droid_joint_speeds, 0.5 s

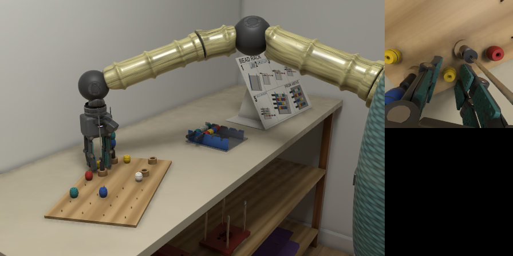R joints 108 8 57 65 -60 -72 72, 912 53 33, 0 1 -100, 43 90 1, 33. Torso joints 558. Base. Camera 97 914 541, 47 -82 -33, -87 -50 1

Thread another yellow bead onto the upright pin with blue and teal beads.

[0.00, 0.00, 0.00, 0.00, 0.00, 0.00, 0.00, 1.00, 0.000, 0.000, 0.000, 0.000]
